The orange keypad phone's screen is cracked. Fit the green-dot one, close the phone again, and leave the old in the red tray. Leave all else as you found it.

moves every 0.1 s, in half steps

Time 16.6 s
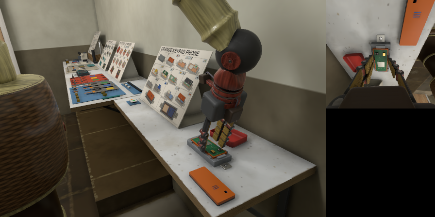C521 R529577377492592538411511456047e464437369

hold
hold
hold
hold
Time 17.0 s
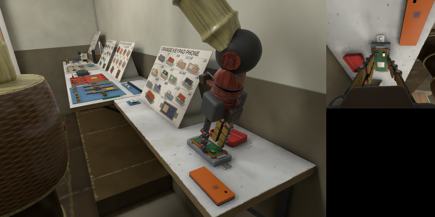C521 R529577377492592538411510456041e464437369

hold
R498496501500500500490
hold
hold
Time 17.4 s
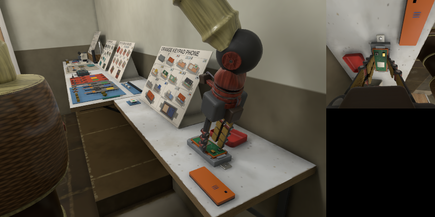C521 R529577377492592538411510456040e464437369

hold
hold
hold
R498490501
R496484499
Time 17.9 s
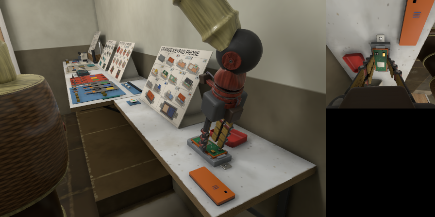C521 R529577377492592538411510456040e464437369

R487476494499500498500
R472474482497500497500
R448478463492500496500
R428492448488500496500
